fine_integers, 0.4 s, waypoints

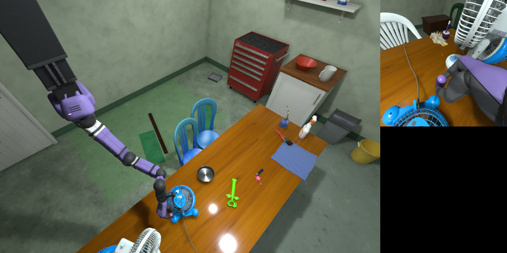R 639 85 967, 33 29 -90, 42 -90 -14, 1, tips 18 31 121, 16 63 122, 7 32 70, -8 28 65, -17 31 56. Base. Camera 967 -40 2238, -48 44 -76, 68 73 0
63887,8455,96736,-28054,-5764,-5676,141,1780,3117,12120,1579,6270,12228,665,3246,6988,-806,2848,6456,-1683,3113,5622,0,0,0

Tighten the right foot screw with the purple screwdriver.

63335,8665,95762,-29620,-240,-5470,0,2112,6902,10030,2373,2369,10327,660,3171,7031,-825,2859,6340,-1640,3112,5698,2,-1,0
